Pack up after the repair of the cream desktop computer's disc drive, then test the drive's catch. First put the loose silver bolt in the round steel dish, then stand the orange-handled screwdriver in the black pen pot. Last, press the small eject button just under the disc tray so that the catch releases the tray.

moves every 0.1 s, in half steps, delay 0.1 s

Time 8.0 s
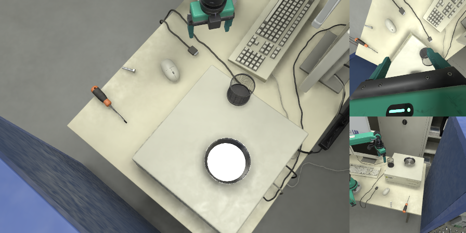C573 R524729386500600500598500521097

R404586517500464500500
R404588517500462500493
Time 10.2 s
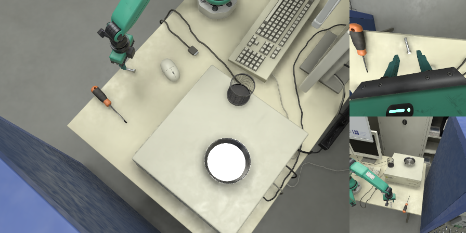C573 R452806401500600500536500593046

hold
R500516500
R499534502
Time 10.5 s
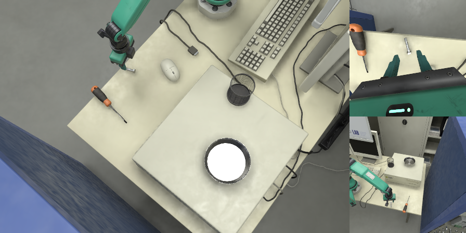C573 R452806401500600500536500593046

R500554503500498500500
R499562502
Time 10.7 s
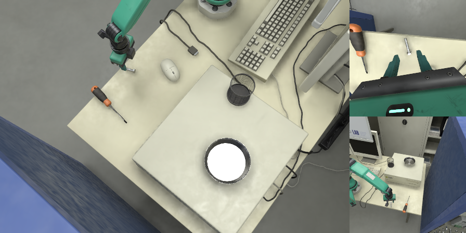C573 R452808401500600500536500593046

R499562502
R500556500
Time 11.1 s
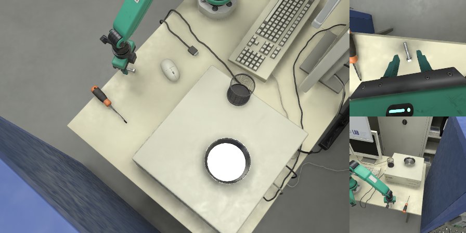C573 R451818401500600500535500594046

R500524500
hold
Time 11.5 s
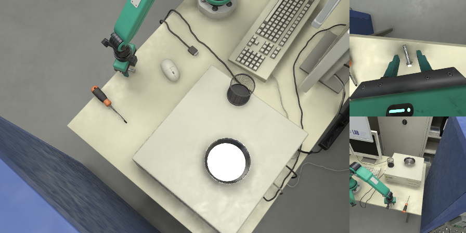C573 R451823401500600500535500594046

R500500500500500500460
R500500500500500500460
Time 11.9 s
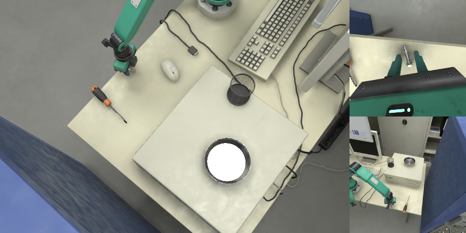C573 R451823401500600500535500594022

hold
hold
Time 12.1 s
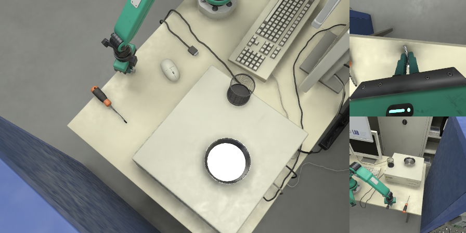C573 R451823401500600500535500594008

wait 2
R500478500
R503454497
R511424486499502502500
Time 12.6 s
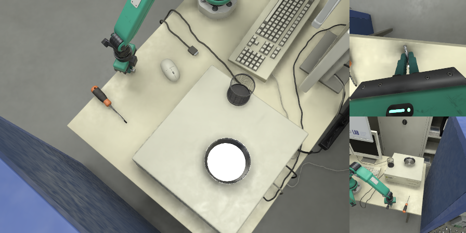C573 R451823401500600500535500594008

R524406473499504502500
R542400454497506503500
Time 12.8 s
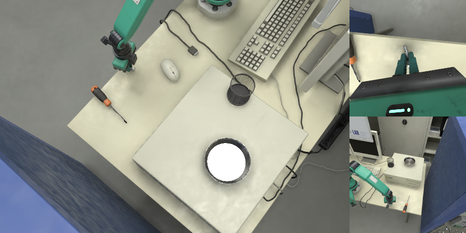C573 R452817400500600500536500593008

R558404439497508503500
R569414427496510502500
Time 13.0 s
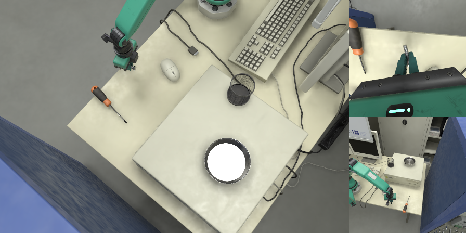C573 R454811398499600499537501593008

R576422420495510503500
R582430415495512503500
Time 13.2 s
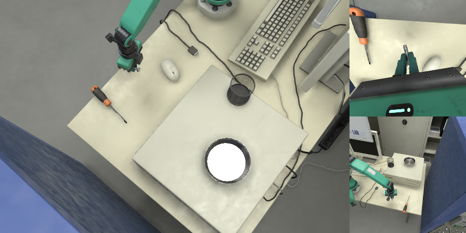C573 R461801391498600498540503592008

R585436412493512502500
R586440410493514502500
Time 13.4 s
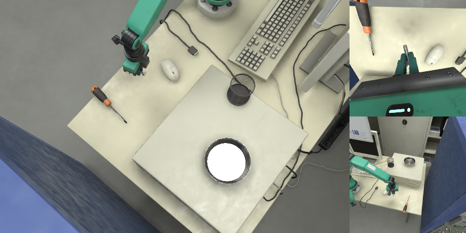C573 R467795384497600496542505590008

R587444408490514502500
R590446408490516502500
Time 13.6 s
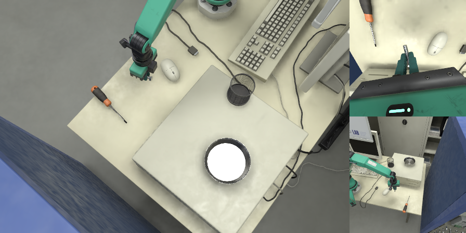C573 R474790377496600494546507589008

R592448409490516500500
R591450407490516500500
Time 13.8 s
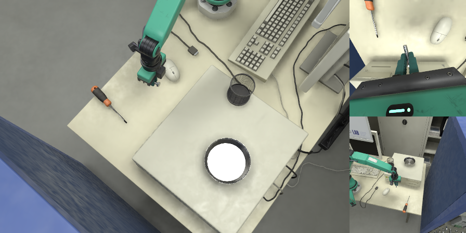C573 R482785369495600492550509586008

R591452407490516500500
R592452405488516498500
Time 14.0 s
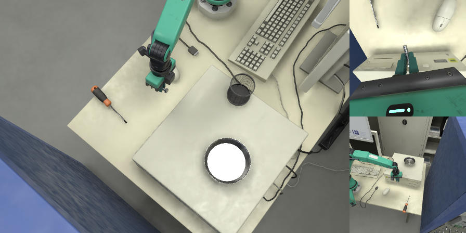C573 R489781361495599489554512583008

R594452406490516497500
R594452406490516497500
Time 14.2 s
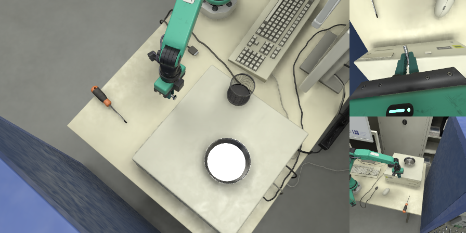C573 R497777354495599486558514580008

R594454406488516496500
R594454406488516496500
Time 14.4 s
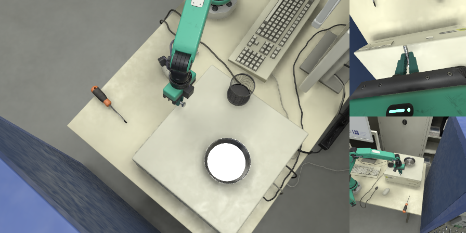C573 R505773346495599484562515577008

R595456405488518496500
R595460405488518493500
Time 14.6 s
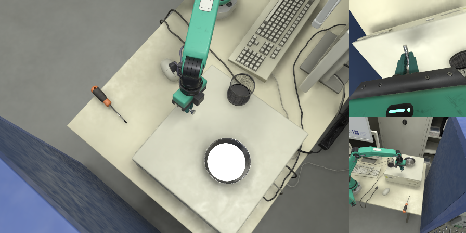C573 R513769338496598481566517573008

R594464404488516493500
R591472407488514493500
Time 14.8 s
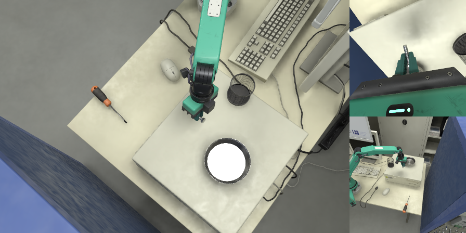C573 R521765330497597478570518569008

R586478410491514492500
R576492420491512492500
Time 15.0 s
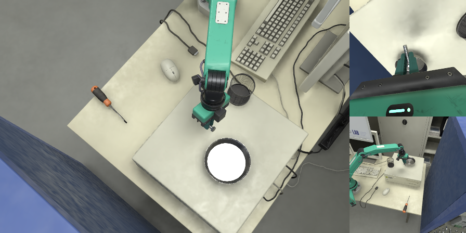C573 R528762322497597475573519565008

R565506429492510494500
R556516437492508494500
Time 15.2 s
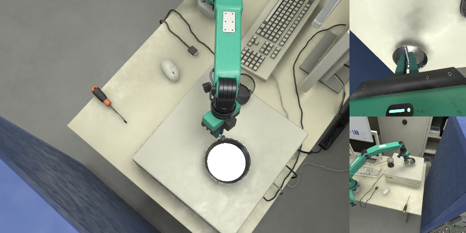C573 R535761315498596473576519562008

R542528449495506496500
R527536463497504497500
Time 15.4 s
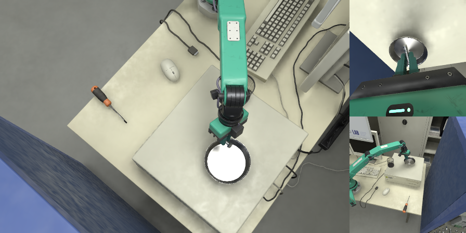C573 R539762311499596471578519560008

R515532479
hold
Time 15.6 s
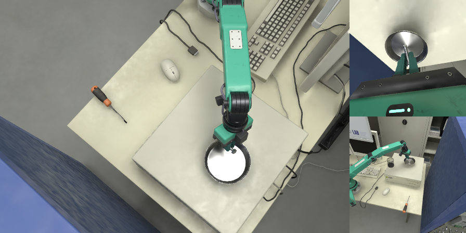C573 R543765306500595470579519558008

R504506495
hold
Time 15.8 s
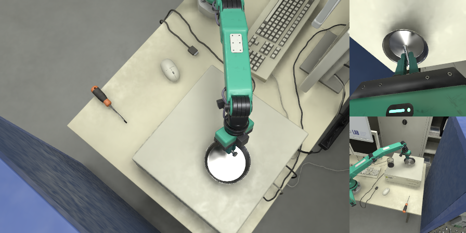C573 R544767305500595470579519558008

hold
hold
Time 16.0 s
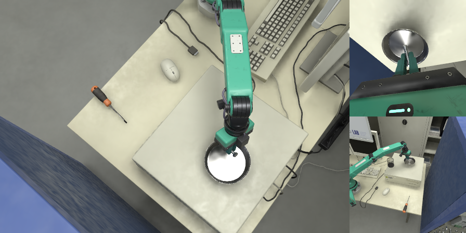C573 R544767304500595469579519558008

R497522500
R496542499
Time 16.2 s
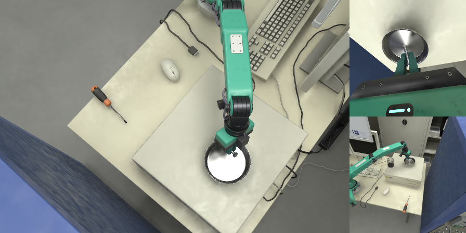C573 R544767304500595469579519558008

R495558496500502500500
R497558495
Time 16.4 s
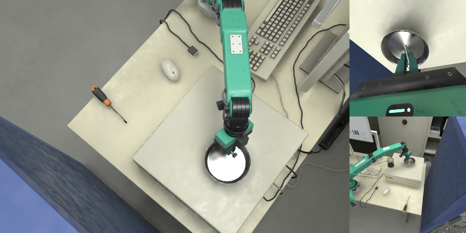C573 R544770304500595470579519558008

R498552493
R499542494
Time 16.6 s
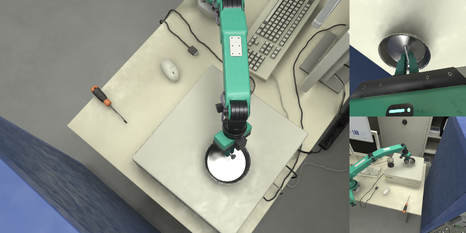C573 R543774304500595470580519558008

R498526496
R500512497500500500514
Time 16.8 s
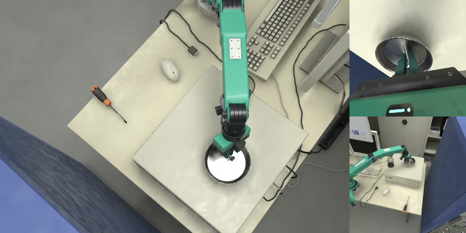C573 R543779303500595470580518557008

hold
R500506500
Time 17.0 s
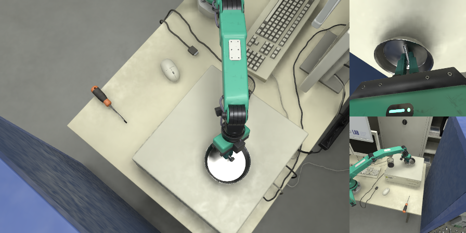C573 R543780303500595469580519557008

hold
hold
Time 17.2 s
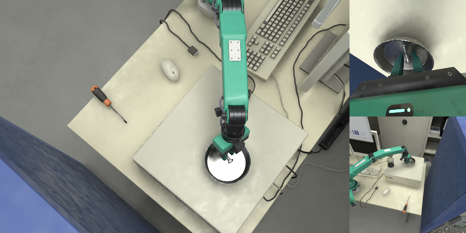C573 R543781303500595470580518557022

hold
R500476503
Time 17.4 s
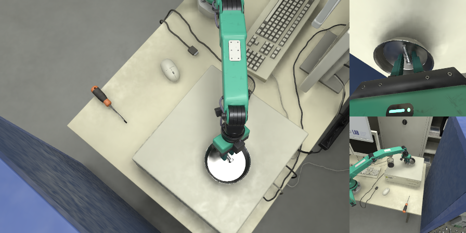C573 R543781303500595470580518557022

R497450510
R482424522
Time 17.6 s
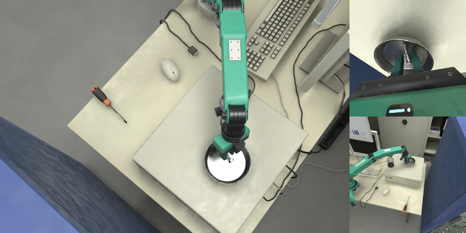C573 R543779303500595470580518557022

R459416534503498503503
R427432549507498503500
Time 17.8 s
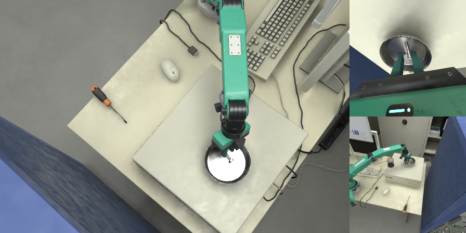C573 R541773305500595470580519557022

R401456561509498505505
R384482570512498504500
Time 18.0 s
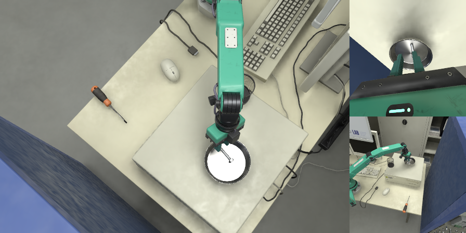C573 R535767309498596472579519558028

R375500571512498504504
R371514573513498506500
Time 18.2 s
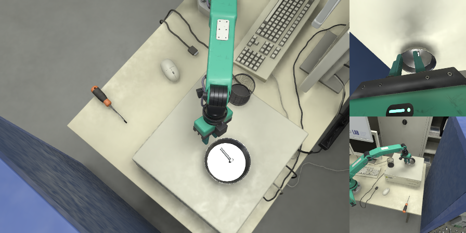C573 R525766315497597475578518559032

R372522572513498503503
R374528573513498503500
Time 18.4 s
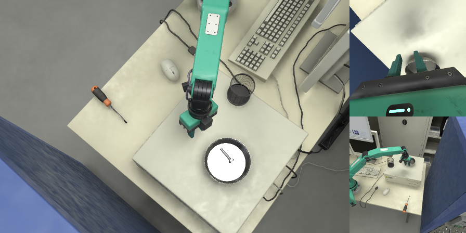C573 R514767321496597478578517560035

R375534571512496502504
R375540571512496502500
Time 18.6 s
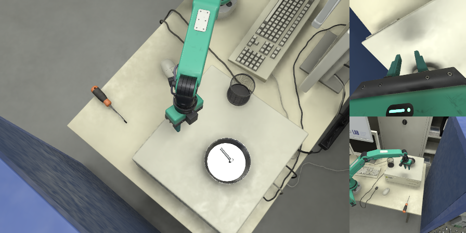C573 R504769327495598482577515562039

R376542570510496500504
R379546569510498500500
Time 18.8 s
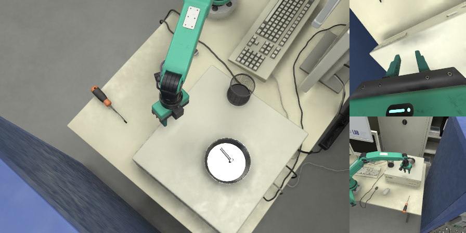C573 R493773333495599485576514563043

R379548569510498500503
R381550571508498499500
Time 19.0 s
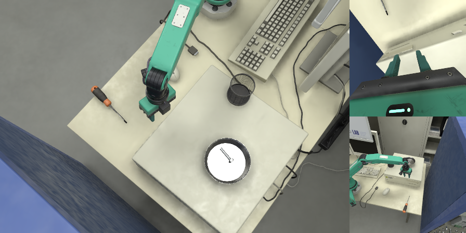C573 R483776338495599487576512564046

R381550571508496499504
R382550569508496499500
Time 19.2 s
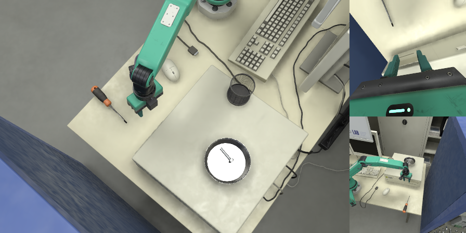C573 R473781344495599490575510565050

R381550568507496498507
R381550568507496498500
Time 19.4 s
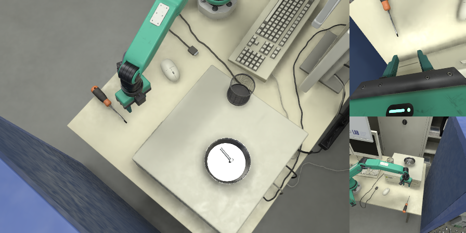C573 R463785350495600493575508566057

R381550568507496498500
R382552569508496496500
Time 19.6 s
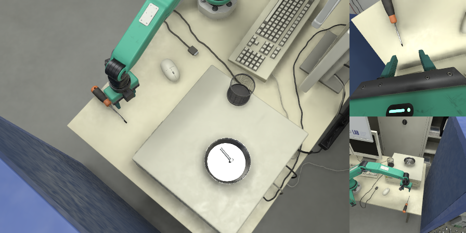C573 R453789355496600495574507567057

R385552566507498495500
R390554563507498495500
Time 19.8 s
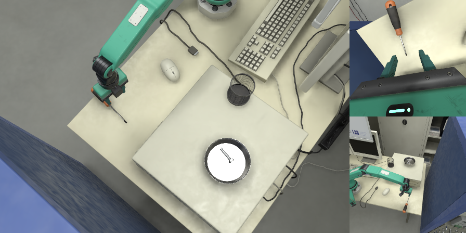C573 R443794361497600497573504568057

R399556557505498497500
R423556544503498497500
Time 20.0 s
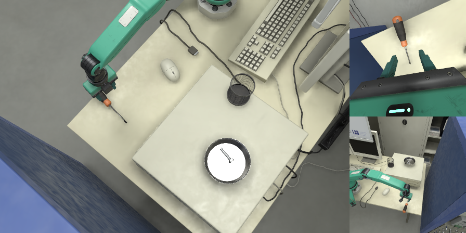C573 R436797365498600498573502568057

R449550528501498498500
R473534514
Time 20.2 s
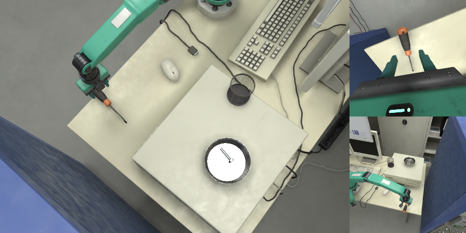C573 R427803370500600500572500569057

hold
hold
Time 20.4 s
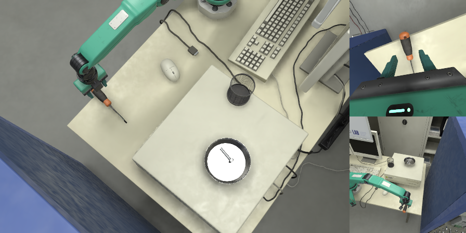C573 R425806371500600500572500569057

hold
hold
R500516500
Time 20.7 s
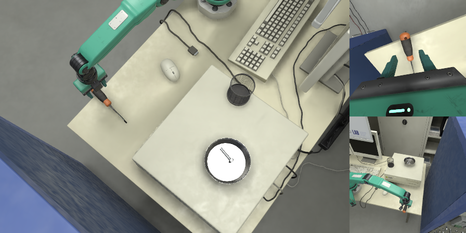C573 R425806371500600500572500569057

R500532500
R500554500
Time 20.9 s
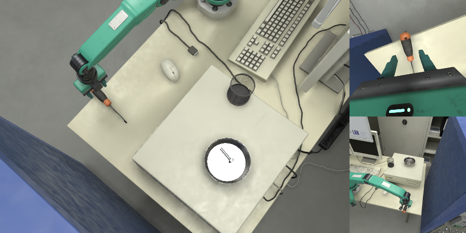C573 R425806371500600500572500569057

R500562500
R500564500
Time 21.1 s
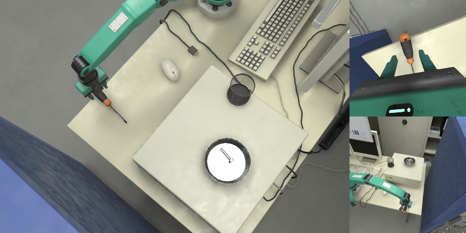C573 R425812371500600500572500569057

R500554500
R500546500
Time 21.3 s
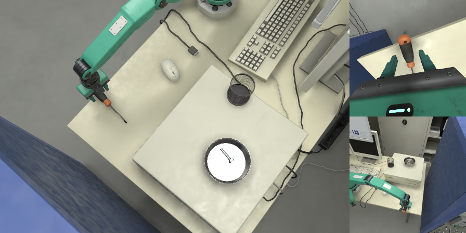C573 R425817371500600500572500569057

R500538500
R502526501
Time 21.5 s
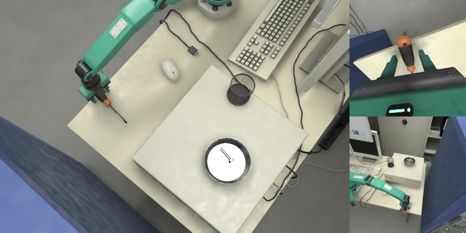C573 R425821371500600500572500569057

hold
hold
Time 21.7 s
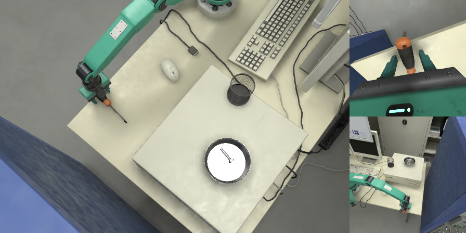C573 R425823371500600500572500569057

hold
hold
R500500500500500500460
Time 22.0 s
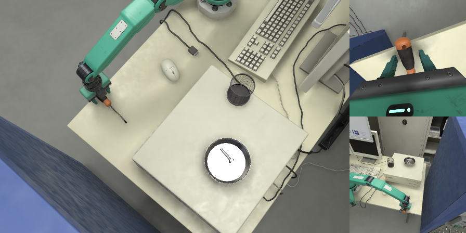C573 R425823371500600500572500569057

R500500500500500500460
R500500500500500500460
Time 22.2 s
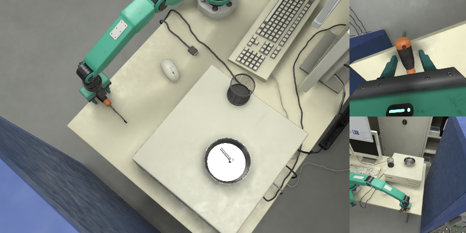C573 R425823371500600500572500569047

R500500500500500500464
hold
